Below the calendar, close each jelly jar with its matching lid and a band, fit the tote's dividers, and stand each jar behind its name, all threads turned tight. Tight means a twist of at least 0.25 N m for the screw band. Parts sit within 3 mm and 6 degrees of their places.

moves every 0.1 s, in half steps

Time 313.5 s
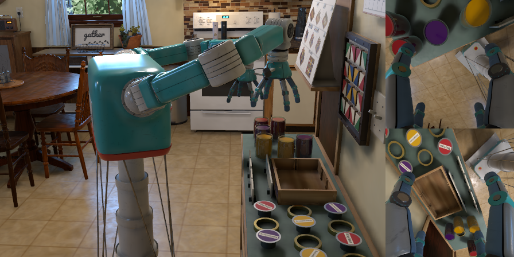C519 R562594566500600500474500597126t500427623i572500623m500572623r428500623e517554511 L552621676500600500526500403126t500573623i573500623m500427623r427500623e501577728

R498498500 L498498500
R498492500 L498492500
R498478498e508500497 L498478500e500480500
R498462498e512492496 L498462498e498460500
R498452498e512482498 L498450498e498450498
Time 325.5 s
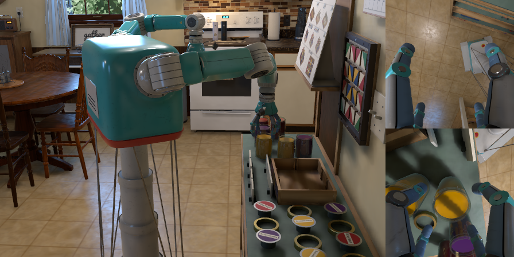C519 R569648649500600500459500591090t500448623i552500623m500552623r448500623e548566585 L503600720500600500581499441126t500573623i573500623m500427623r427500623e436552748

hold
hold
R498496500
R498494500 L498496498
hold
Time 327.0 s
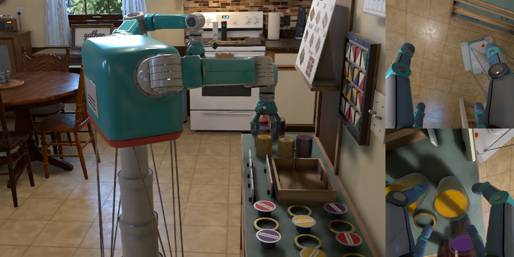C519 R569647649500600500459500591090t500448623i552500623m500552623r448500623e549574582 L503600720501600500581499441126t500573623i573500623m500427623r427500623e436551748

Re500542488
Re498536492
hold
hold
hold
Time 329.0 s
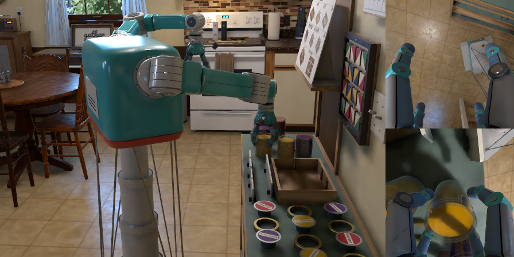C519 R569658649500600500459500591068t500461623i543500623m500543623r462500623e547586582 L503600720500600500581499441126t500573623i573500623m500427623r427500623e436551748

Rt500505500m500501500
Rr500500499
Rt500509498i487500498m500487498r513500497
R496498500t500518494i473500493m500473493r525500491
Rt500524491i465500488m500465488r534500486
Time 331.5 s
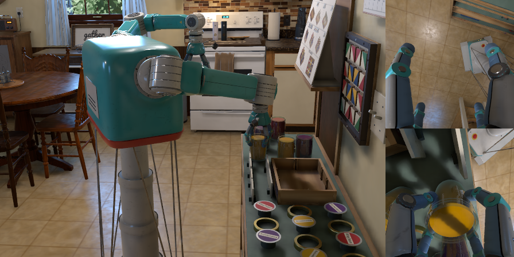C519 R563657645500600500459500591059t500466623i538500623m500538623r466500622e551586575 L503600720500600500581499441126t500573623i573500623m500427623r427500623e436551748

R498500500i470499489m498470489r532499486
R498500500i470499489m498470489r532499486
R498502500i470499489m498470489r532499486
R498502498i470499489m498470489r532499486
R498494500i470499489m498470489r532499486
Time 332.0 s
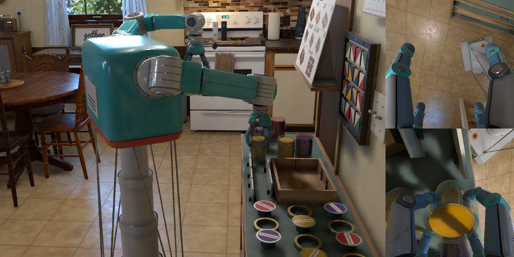C519 R563658645500600501459499591059t500466623i538500622m500538623r466500622e550586575 L503600720501600500581499441126t500573623i573500623m500427623r427500623e436551748

Ri470499489m498470489r532499486
Ri470499489m498470489r532499486
Ri470498489m498470489r532499486
Ri470498489m498470489r532499486
Ri470498489m497470489r532498486
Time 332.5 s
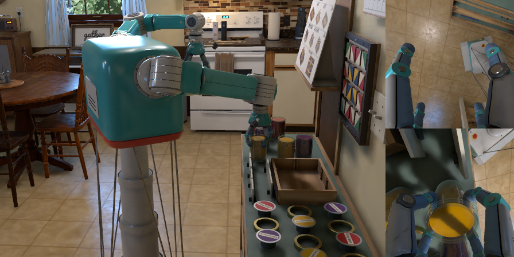C519 R563658645500600500459500591059t500466623i538500622m500538623r466500622e550586575 L503600720500600500581499441126t500573623i573500623m500427623r427500623e436551748

R496498498t500516495i478499494m498478494r524499492
Rt500505499i493500499m499493499r507500499
Rt500499500i501500500m500501500r499500500
Rt500498500i502500500m500502500r498500500
Rt500497500i503500500m500503500r497500500
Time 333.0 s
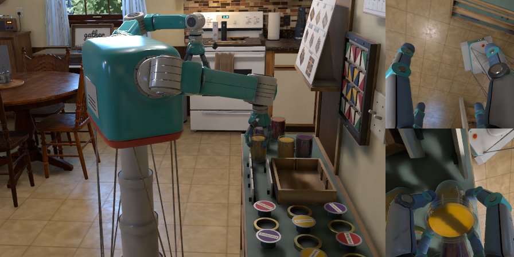C519 R563658645500600501459499591063t500463623i540500623m500540623r463500623e550586575 L503600720500600500581499441126t500573623i573500623m500427623r427500623e436551748

Rt500495500i504500500m500504500r496500500
Rt500487500i512500500m500512500r486500500
Rt500489500i509500500m500509500r488500500
Rr491500500
R500496500i502500500m500502500
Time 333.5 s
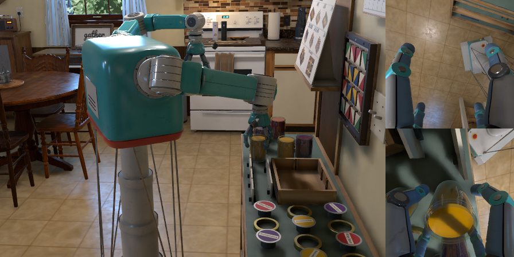C519 R562658645500600500459500591085t500451623i549500623m500549623r451500623e550586575 L503600720500600500581499441126t500573623i573500623m500427623r427500623e436551748

R500492500
R498478500
R498462498
R500450494
R502448486500498500500t500501500i499500500m500499500r501500500
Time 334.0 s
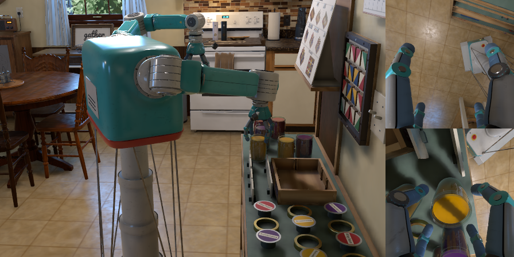C519 R563650644500600501458499591086t500451623i550500623m500550623r450500623e552583574 L503600720500600500581499441126t500573623i573500623m500427623r427500623e436551748

R503460464498494500500t500505500i493500500m500493500r507500500
R506474436500492500500t500503500i497500500m500497500r503500500
R509484408500490500500t500505500i492500500m500493500r507500500
R510488388500490500500t500499500i501500500m500501500r499500500
R512494376500492500500t500499500
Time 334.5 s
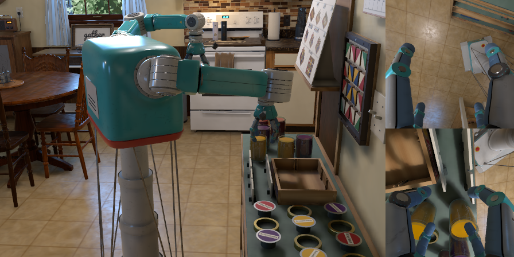C519 R565645622500600501451500587077t500454623i544500623m500545623r455500623e558578554 L503600720500600500581499441126t500573623i573500623m500427623r427500623e436551748

R512496372500492500500
R512500370498490500500
R512504370498490500500
R514508369500492502500
R514510371500492502500
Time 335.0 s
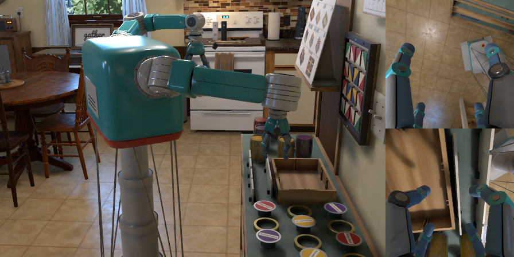C519 R569646586500600501444499583080t500453623i547500623m500547623r453500623e556575520 L503600720500600500581499441126t500573623i573500623m500427623r427500623e436551748

R512514372498492500500
R512518372500492500500e453476403
R514522373500492500500e451472415
R514526373500492500500
R512528374500492500500
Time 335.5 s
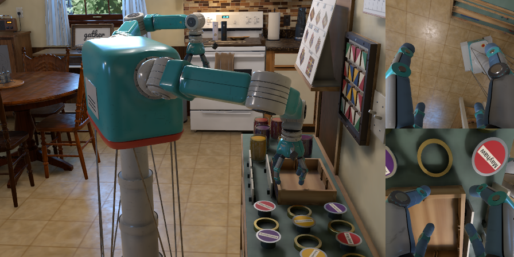C519 R573653551500600500438500578080t500453623i547500623m500547623r453500623e543569495 L503600720500600500581499441126t500573623i573500623m500427623r427500623e436551748

R512528376500492500500
R510528380500492500500
R508528388500492500500
R507524404500492498500
R504518424500492498500
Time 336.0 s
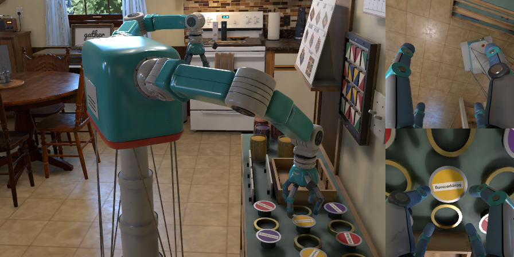C519 R575660521500600501432500573080t500453623i547500623m500547623r453500623e531565482 L503600720500600500581499441126t500573623i573500623m500427623r427500623e436551748

R500512446
R499508464498496500500
R497504482
R498500496500500500500
hold
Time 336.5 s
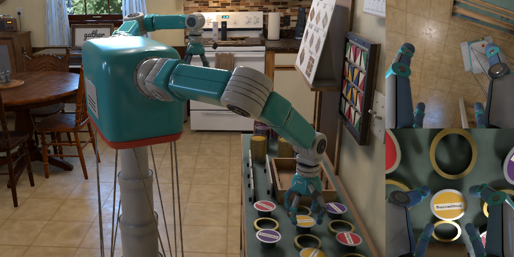C519 R575662514500600500430500572080t500453623i547500623m500547623r453500623e528564481 L503600720500600500581499441126t500573623i573500623m500427623r427500623e436551748

R500496500
R500500500i499500500m500499500r501500500
R502510502t500502500i497500500m500497500r503500500
R500520506t500503500
R500520504i497500500m500497500r503500500
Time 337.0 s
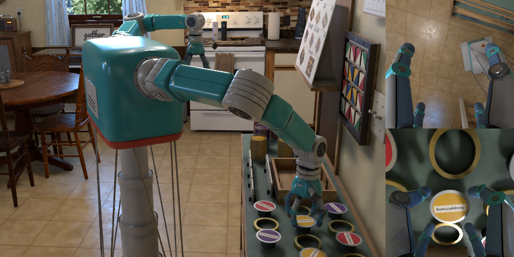C519 R575666515500600500430500572076t500455623i545500623m500545623r456500623e529566481 L503600720501600500581499441126t500573623i573500623m500427623r427500623e436551748

R500514500t500501500i499500500m500499500r501500500
R500506500t500501500
R498500500
hold
Rt500505500i495500500m500495500r505500500
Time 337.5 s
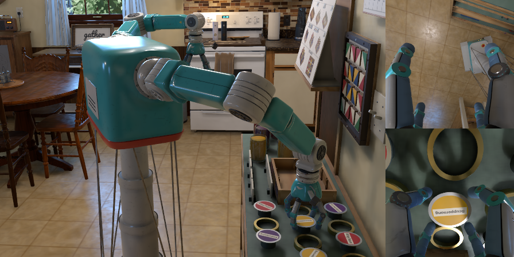C519 R575667515500600500430500572074t500456623i544500623m500544623r456500623e530568482 L503600720501600500581499441126t500573623i573500623m500427623r427500623e436551748

hold
Rt500505500i495500500m500495500r505500500
Rt500505500i495500500m500495500r505500500
Rt500502500i497500500m500497500r503500500
hold
hold
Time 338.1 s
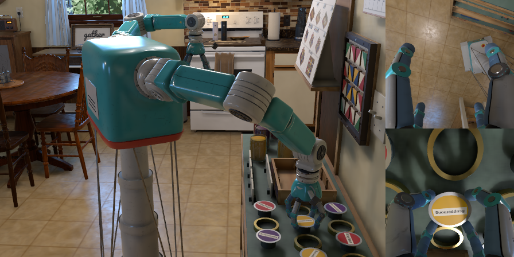C519 R575667515500600500430500572064t500462623i539500623m500539623r461500623e530568482 L503600720500600500581499441126t500573623i573500623m500427623r427500623e436551748

hold
R500484506500496500500
R500472516500488500500
R497462536500476500500
R494460558500462500500e514484514
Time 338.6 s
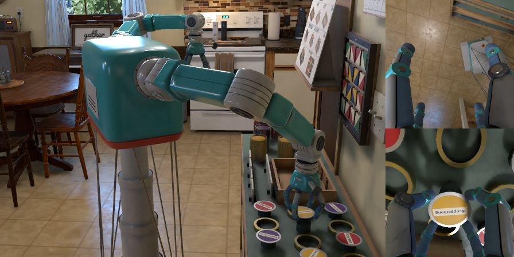C519 R575661521500600500421500562064t500462623i539500623m500539623r461500623e530566482 L503600720500600500581499441126t500573623i573500623m500427623r427500623e436551748

R493460582500450500500e527494523
R489462602500442500500
R484466613500438500500
R480472619500436500500
R480476623500436500500
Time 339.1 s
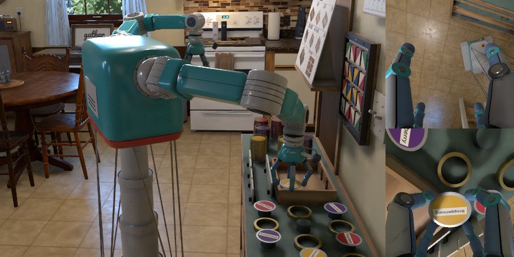C519 R572653551500600500400500510064t500462623i539500623m500539623r461500623e540567491 L503600720501600500581499441126t500573623i573500623m500427623r427500623e436551748

R480478623500438500500
R480478623500440500500e552514576
R478478623502438500500
R478478623502438500500
R478480623500438500500
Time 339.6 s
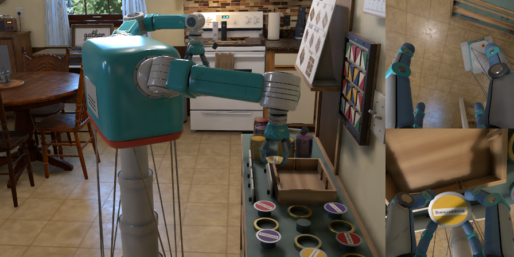C519 R566648585500600500412500452064t500462623i539500623m500539623r461500623e554573513 L503600720501600500581499441126t500573623i573500623m500427623r427500623e435551748

R480480623500440500500
R480478623500440500500
R478478623502438498500
R478478621502438498500
R480480617500442500500
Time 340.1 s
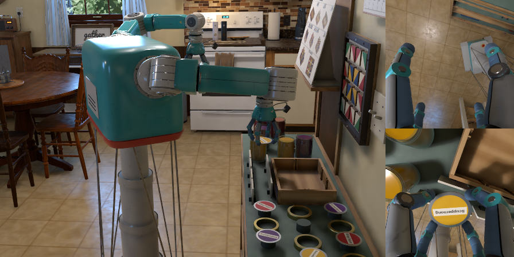C519 R561643618500600500453500412064t500462623i539500623m500539623r461500623e559575544 L503600720501600500581499441126t500573623i573500623m500427623r427500623e435551748

R479482611500446500500
R481484593502454500500
R486486572502462500500
R492488552502472500500
R493492536502482498500
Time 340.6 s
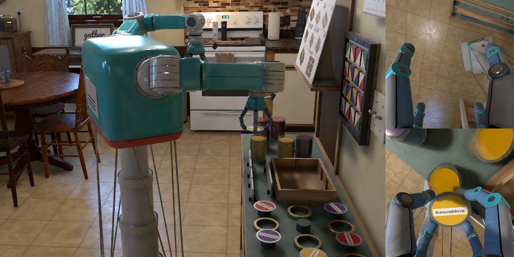C519 R558640640500600500487500401064t500462623i539500623m500539623r461500623e556574567 L503600720501600500581499441126t500573623i573500623m500427623r427500623e435551748

R495494518500490498500
hold
hold
hold
hold
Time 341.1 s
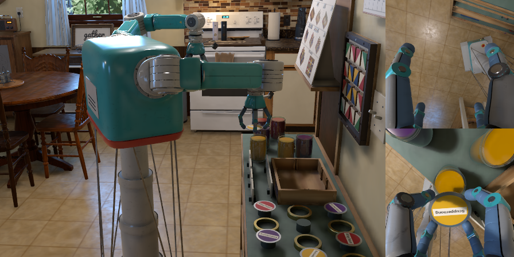C519 R557639641500600500490500400064t500462623i539500623m500539623r461500623e555574570 L503600720500600500581499441126t500573623i573500623m500427623r427500623e436551748

hold
R500498498
hold
hold
hold
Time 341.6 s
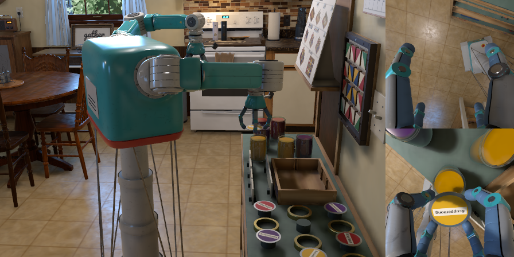C519 R558639641500600500490500400064t500462623i539500623m500539623r461500623e555574569 L503600720500600500581499441126t500573623i573500623m500427623r427500623e436551748

R506506508
R514514514
R517522517
R517528517
R510530512
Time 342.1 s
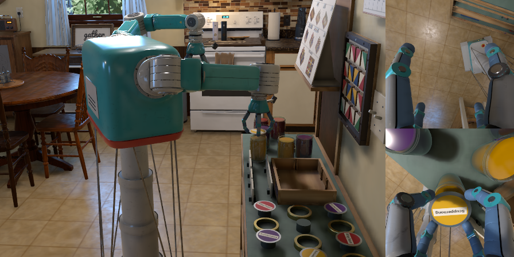C519 R562646645500600499490499400064t500462623i539500623m500539623r461500623e553577574 L503600720500600500581499441126t500573623i573500623m500427623r427500623e436551748

R506528504
R502522500
R498514500
R498504500
hold
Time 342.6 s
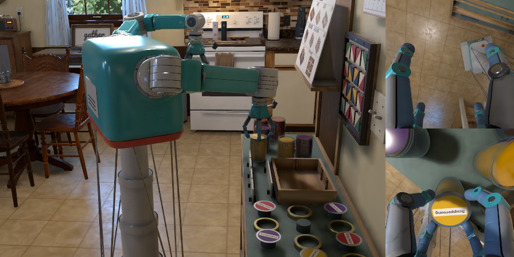C519 R562650645500600500490500400064t500462623i538500623m500539623r461500623e552580575 L503600720500600500581499441126t500573623i573500623m500427623r427500623e436551748

hold
Ri499500500m500499500r501500500
Rt500501500i499500500m500500501r501500500
Rt500498500i502500500m500502500r498500500
Rt500497500i503500500m500503500r497500500
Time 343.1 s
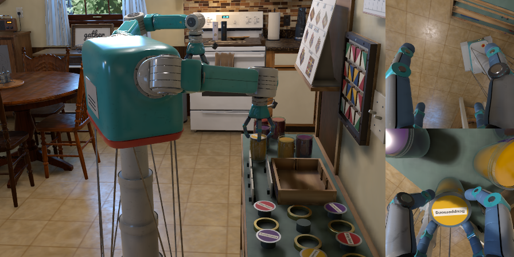C519 R562650645500600500490500400065t500461623i539500623m500540624r461500623e552580575 L503600720500600500581499441126t500573623i573500623m500427623r427500623e436551748

Rt500495500i505500500m500504500r495500500
Rt500495500i505500500m500504500r495500500
Rt500496500
hold
hold
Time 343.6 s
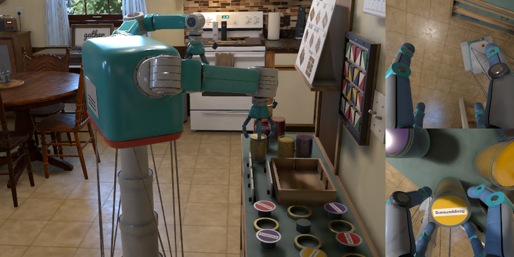C519 R562650645500600500490500400075t500456623i544500623m500544623r456500623e552580575 L503600720500600500581499441126t500573623i573500623m500427623r427500623e436551748

hold
R498490498m500501500
R500476494500498500500
R507464480500492500500t500494500i506500500m500507500r494500500
R517460457500482500500
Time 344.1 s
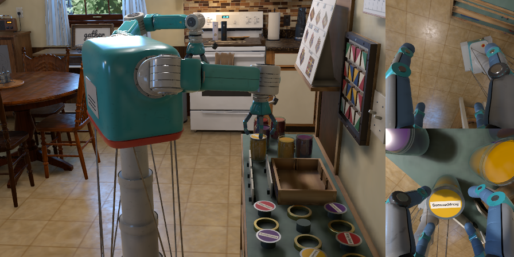C519 R563645642501600500495500400080t500453623i546500623m500547624r453500623e553578573 L503600720500600500581499441126t500573623i573500623m500427623r427500623e436551748

R526468431500478500500i506500500
R531480407500476500500r497500500
R531494391500478502500
R530504383500480502500
R530510381500482500500
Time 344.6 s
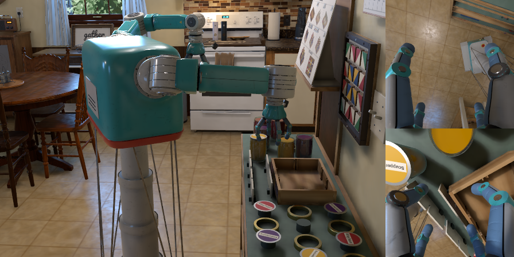C519 R572643615500600500515500401087t500450623i551500623m500551623r450500623e559574548 L503600720500600500581499441126t500573623i573500623m500427623r427500623e436551748

R530514381500484500500
R530518381500486500500
R528520379500488500500e483492400
R528518381500488500500e479486411
R528516381500486500500
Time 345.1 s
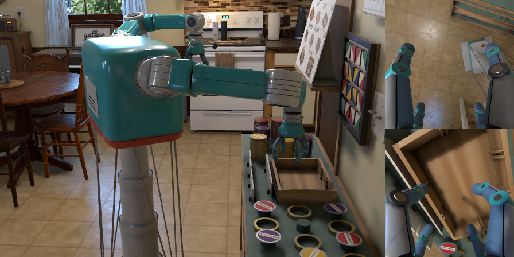C519 R581648582500600500528500404087t500450623i551500623m500551623r450500623e556572520 L503600720500600500581500441126t500573623i573500623m500427623r427500623e436551748

R524514381500486500500
R524512379500488500500
R524510379500488500500
R524508379500486500500
R524508379500486500500
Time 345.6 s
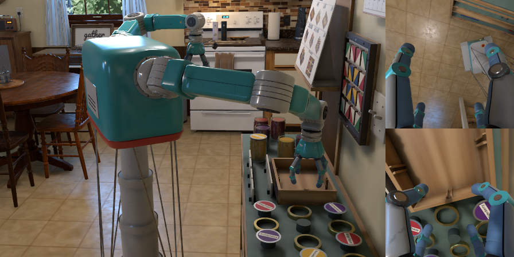C519 R587652549500600500540500408088t500450623i551500623m500551623r450500623e546569499 L503600720500600500581499441126t500573623i573500623m500427623r427500623e436551748

R522506379500486500500
R520502377500486500500
R520500377500486500500
R520500379500486500500
R518502377500486498500
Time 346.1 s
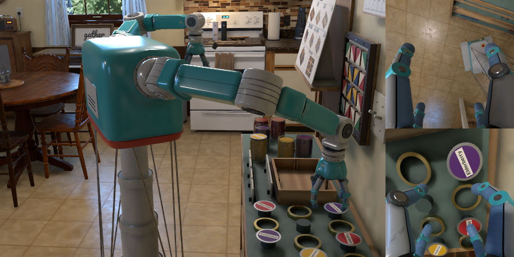C519 R593653515500600500552501414088t500450623i551500623m500551623r450500623e536566487 L503600720501600500581499441126t500573623i573500623m500427623r427500623e436551748

R518504377500486498500e481492483
R518508377500486500500e490502490
R516514383500488500500
R513522392500488500500
R509526404498490498500
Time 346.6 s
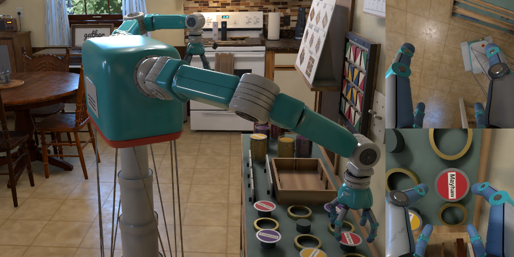C519 R597658483500600501561501421088t500450623i551500623m500551623r450500623e533569484 L503600720500600500581499441126t500573623i573500623m500427623r427500623e435551748

R506530424498494498500
R502530446
R501526466500498500500
R499516480
hold
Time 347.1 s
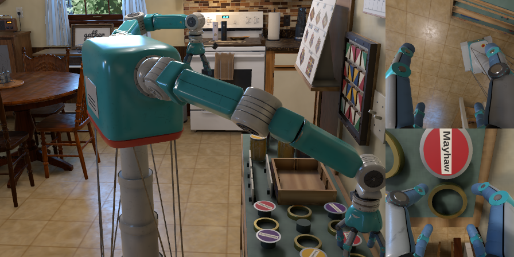C519 R598665472500600500563500422088t500450623i551500623m500551623r450500623e535578487 L503600720500600500581499441126t500573623i573500623m500427623r427500623e435551748

hold
hold
hold
R496508500
R492520500t500504500i496500500m500497500r504500500
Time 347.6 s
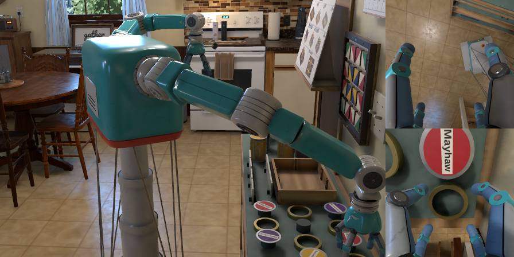C519 R597666472500600500563500422087t500450623i551500623m500551623r450500623e535578487 L503600720501600500581499441126t500573623i573500623m500427623r427500623e436551748

R494528498i495500500m500496500
R498526498t500508500i489500500m500490500r510500500
R498520500t500501500i498500500m500499500r501500500
R498510500m500500499
R498504500m500502500r497500500
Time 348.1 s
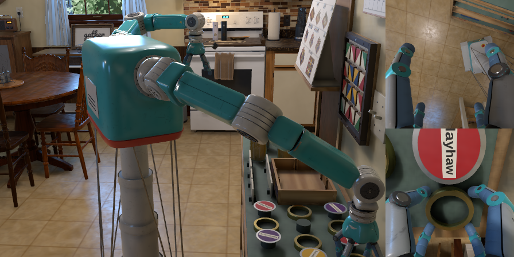C519 R597672472500600500563500423079t500454623i545500623m500546623r454500623e536583488 L503600720500600500581499441126t500573623i573500623m500427623r427500623e436551748

hold
hold
Rt500504500i496500500m500496500r504500500
Rt500505500i495500500m500495500
Rt500505500i495500500r505500500
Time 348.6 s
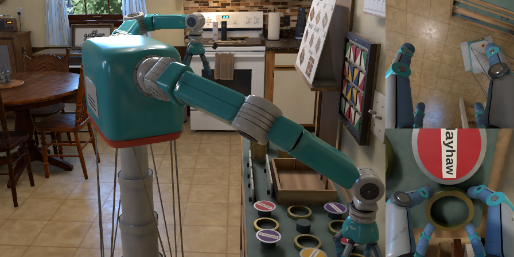C519 R597672472500600500563500422073t500457623i543500623m500543623r456500623e536583489 L503600720500600500581499441126t500573623i573500623m500427623r427500623e436551748

Rt500505500i495500500m500495500r505500500
Rt500505500i495500500m500495500r505500500
Rt500501500i499500500m500495500r505500500
Rt500504499i494500499m500494499r506500499
Rt500509498i487500497m500487497r513500497
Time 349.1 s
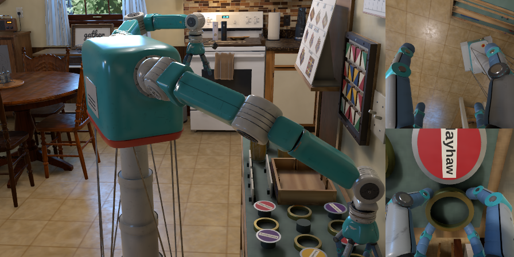C519 R597672472500600500563500422068t500459623i541500623m500541623r459500624e536583489 L503600720500600500581499441126t500573623i573500623m500427623r427500623e436551748

Rt500513497i481500496m500482496r518500496
hold
hold
R498482496500496500500
R498464496500492500500
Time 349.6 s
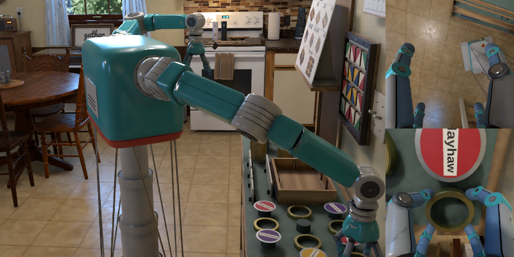C519 R597670471500600500565500424067t500460623i540500623m500540623r460500623e535582488 L503600720500600500581499441126t500573623i573500623m500427623r427500623e436551748

R494448504500486500500
R493440522500478500500
R492442550500470500500
R489450580500466500500
R487460604500462500500
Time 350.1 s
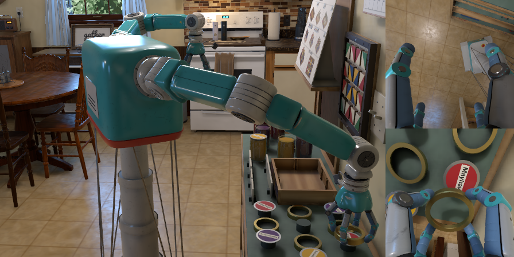C519 R595656485500600500582500442067t500460623i540500623m500540623r460500623e531569483 L503600720500600500581499441126t500573623i573500623m500427623r427500623e436551748

R490466618500460500500
R490474624500462500500
R490480626502462500500
R488484626502462500500e527498525
R486484627500464500500
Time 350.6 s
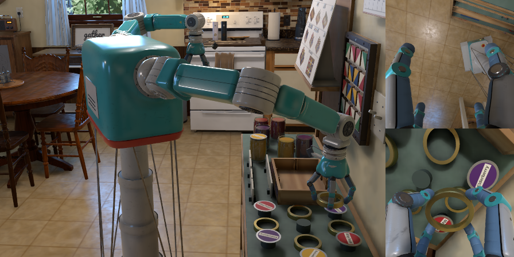C519 R592651519500600500597500476067t500460623i540500623m500540623r460500623e535565486 L503600720500600500581500441126t500573623i573500623m500427623r427500623e436551748

R486484627500464500500
R484484627500464502500
R482484625500466502500
R482486627502464500500
R480486627502464500500
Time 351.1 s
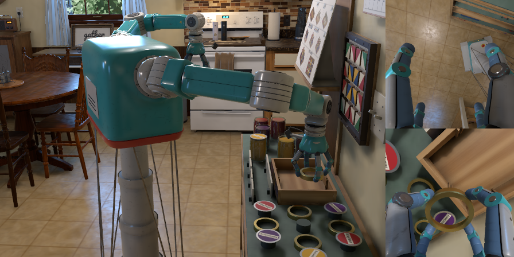C519 R588647554500600500600500510067t500460623i540500623m500540623r460500623e545569498 L503600720501600500581499441126t500573623i573500623m500427623r427500623e436551748

R478484625500466500500e542510571
R476484623500466500500e540506577
R474486625500464500500
R470486625500464500500
R472484625500466498500
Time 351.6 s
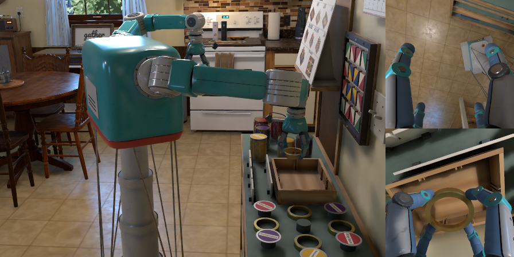C519 R582644589500600500591500542067t500460623i540500623m500540623r460500623e556572520 L503600720500600500581499441126t500573623i573500623m500427623r427500623e436551748

R470484623500466500500
R470484621500466500500
R468486623502466500500
R470486623502466500500
R472486619502468500500
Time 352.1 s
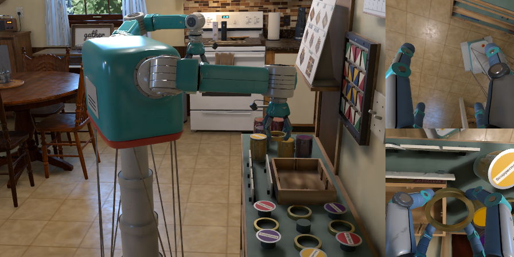C519 R574640623499600500573500569067t500460623i540500623m500540623r460500623e559574550 L503600720500600500581499441126t500573623i573500623m500427623r427500623e436551748

R473486611500470498500
R477488595500476498500
R482490579502482500500
R488492556502488500500
R493496536500492500500
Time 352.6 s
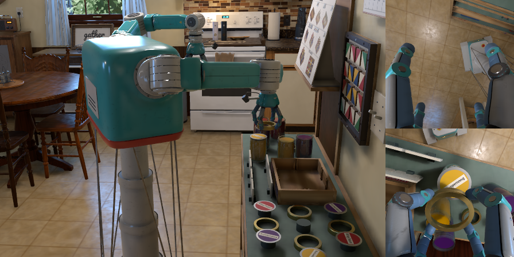C519 R569639645500600500559500581067t500460623i540500623m500540623r460500623e553574574 L503600720500600500581499441126t500573623i573500623m500427623r427500623e436551748

R497496518
R498496504
R500496498502500498500
hold
hold
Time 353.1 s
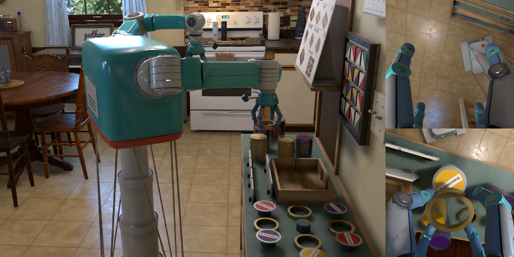C519 R569638646500600500558500581067t500460623i540500623m500540623r460500623e552574576 L503600720500600500581499441126t500573623i573500623m500427623r427500623e436551748

R488504496
R478510495
R472516495
R472520495
R478524495498500500500
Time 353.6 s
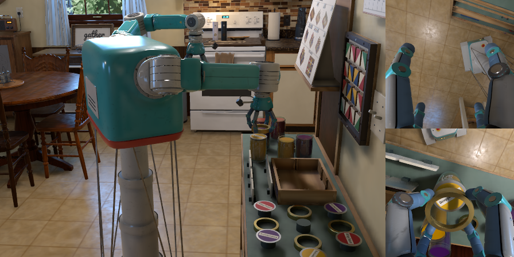C519 R564643645500600500558500581067t500460623i540500623m500540623r460500623e553576575 L503600720500600500581499441126t500573623i573500623m500427623r427500623e436551748

R484524497
R490520498
R496514498
R498506498
hold
